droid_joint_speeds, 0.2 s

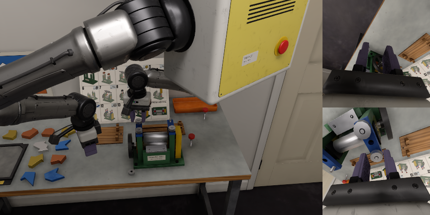R joints 23 0 -65 97 22 -106 113, 319 95 192, 0 0 -100, 68 73 0, 31. L joints 50 68 -102 125 45 -61 -29, 283 316 182, 2 -2 -100, 99 -16 2, 31. Torso joints 703. Base. Camera -422 521 830, 66 -48 -57, -59 -81 -1

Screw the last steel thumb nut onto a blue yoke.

[0.15, 0.26, 0.04, 0.49, 0.29, -0.28, -0.17, 0.67, -0.43, -0.27, 0.14, -0.05, -0.48, 0.12, 1.28, 0.59, -0.001, 0.000, 0.000, 0.00]
